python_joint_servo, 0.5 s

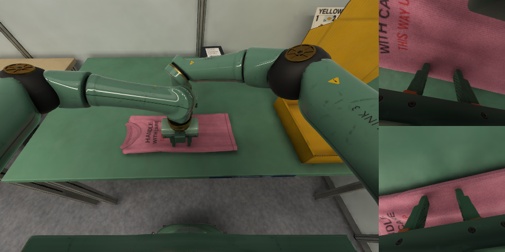R joints 100 -4 -116 59 -98 80 36, 552 27 32, 1 0 -100, 3 -100 0, 50. L joints 93 17 -103 102 107 -92 117, 426 29 30, -1 1 -100, 4 -100 -1, 44. Torso joints 277. Base. Head 0 54. Camera 164 0 502, 58 0 -81, 0 -100 0
right.servo_j([1.747, -0.072, -2.033, 1.028, -1.716, 1.388, 0.624])
right.gripper.move(0.050)
left.servo_j([1.621, 0.293, -1.806, 1.787, 1.874, -1.602, 2.045])
left.gripper.move(0.044)
torso.move(0.277)
base.move(0.000, 0.000, 0.000)
head.move(-0.002, 0.949)

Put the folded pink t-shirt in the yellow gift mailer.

right.servo_j([1.728, -0.078, -2.038, 1.013, -1.721, 1.376, 0.625])
left.servo_j([1.602, 0.291, -1.812, 1.775, 1.850, -1.591, 2.037])
left.gripper.move(0.051)
head.move(-0.005, 0.948)
